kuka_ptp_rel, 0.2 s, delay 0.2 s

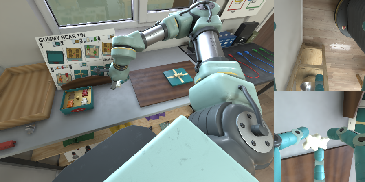R joints 109 50 -110 130 -131 84 -69, 465 -202 120, 38 6 -92, 59 -78 20, 38, tips 0 -29 146, 20 12 145, -25 14 146. L joints 36 117 -33 139 -99 93 -69, 223 430 168, 0 0 -100, 30 -95 0, 142, tips 0 82 147, 71 -41 147, -71 -41 147. Torso joints 354. Base. Head -37 50. Camera 85 -46 524, 51 -39 -77, -61 -80 0

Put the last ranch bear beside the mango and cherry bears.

R: PTP_REL {A1 -2.04, A2 -6.86, A3 0.95, A4 -6.92, A5 0.74, A6 -1.43, A7 -1.40}
R: GRIP(23.0)
